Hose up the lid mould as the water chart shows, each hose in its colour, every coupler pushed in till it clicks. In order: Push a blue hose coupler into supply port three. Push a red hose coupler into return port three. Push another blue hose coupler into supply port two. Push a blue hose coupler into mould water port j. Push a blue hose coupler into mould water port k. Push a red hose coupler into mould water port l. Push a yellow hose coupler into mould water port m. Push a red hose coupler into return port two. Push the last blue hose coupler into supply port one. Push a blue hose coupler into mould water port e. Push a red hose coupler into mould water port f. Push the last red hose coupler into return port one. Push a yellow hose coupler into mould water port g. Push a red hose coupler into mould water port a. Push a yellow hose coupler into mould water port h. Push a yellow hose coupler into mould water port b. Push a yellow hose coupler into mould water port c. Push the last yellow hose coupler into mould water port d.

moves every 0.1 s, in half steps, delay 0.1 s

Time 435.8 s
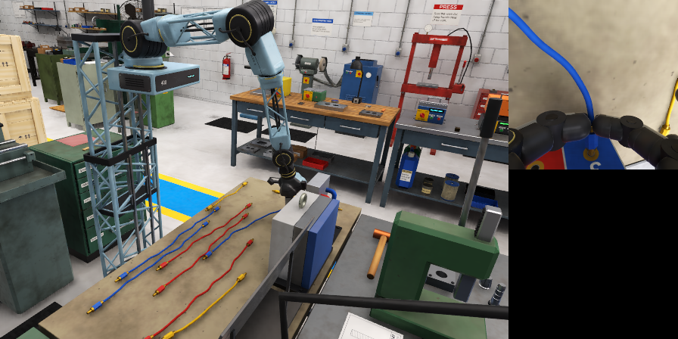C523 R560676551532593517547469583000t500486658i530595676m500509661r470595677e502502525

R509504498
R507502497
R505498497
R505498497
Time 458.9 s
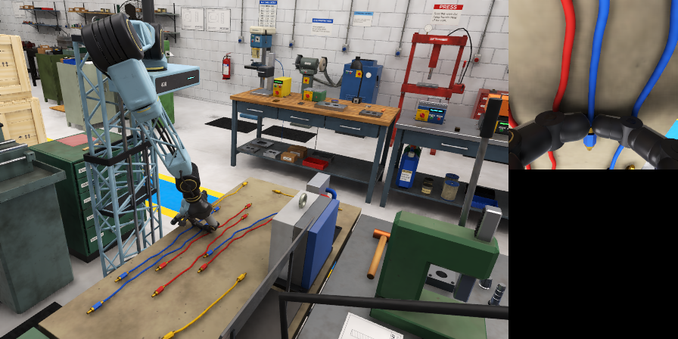C523 R464687525512594532411495546001t500484658i530619661m500509661r470620661e418517472

Ri500492506r500492506
Ri500492505r500492505
Ri500492505m500484490r500492505
Ri500493504r500493505
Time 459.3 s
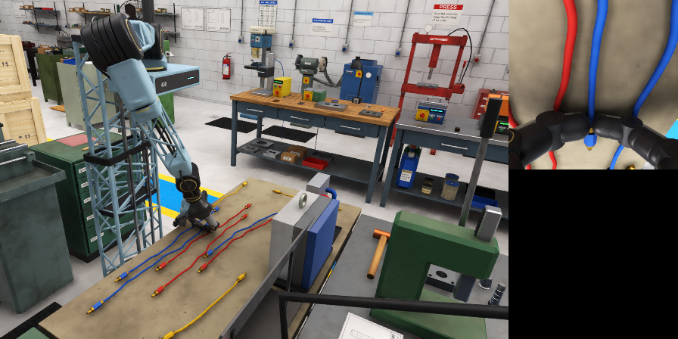C523 R464687525512594532411495546001t500485658i530610668m500509661r470611668e418517472

Rt500507495i500500501m500488492r500500501
Rt500501498i500506496m500500497r500510493
Rt500495500i500507495m500508499r500516488
Rt500494501i500516488m500510500r500514489
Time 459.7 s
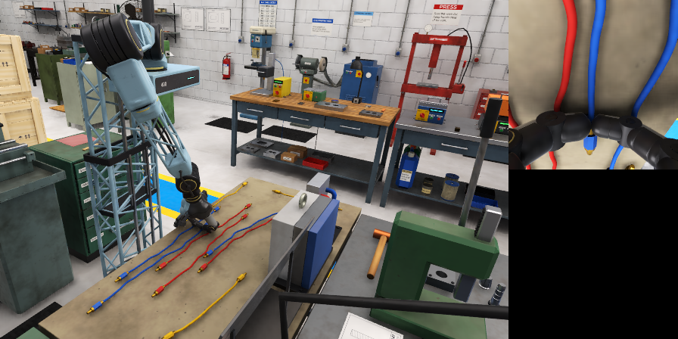C523 R464687525512594532411495546000t500485658i530609670m500508660r470609670e418517472

Rt500493501m500510501r500511491
Rm500505501
Rt500496500i500503497
Ri500503497
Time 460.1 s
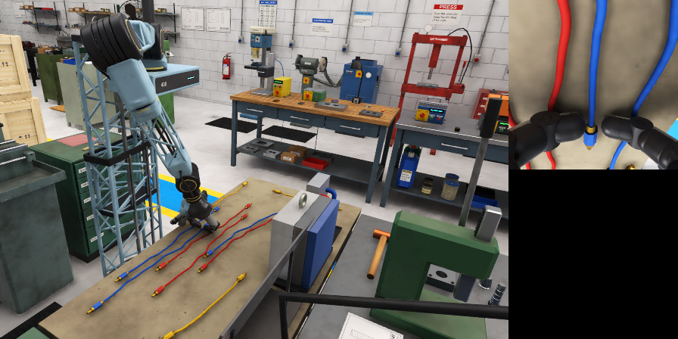C523 R464687525512594532411495546015t500480658i530623659m500519660r470624658e418517472

R500504502
R500506502t500500501i500503497m500499500
R500506502t500505501m500495500
hold
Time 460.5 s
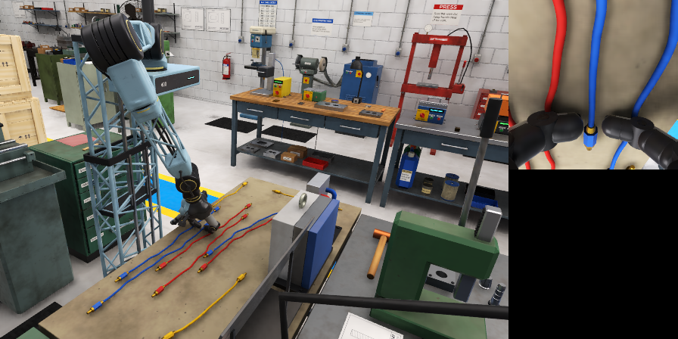C523 R464688525512594532411495546017t500478657i530622659m500519660r470624657e418517472

Rm500495500
Rt500504501m500495500
Rm500495500
Rt500504501m500495500
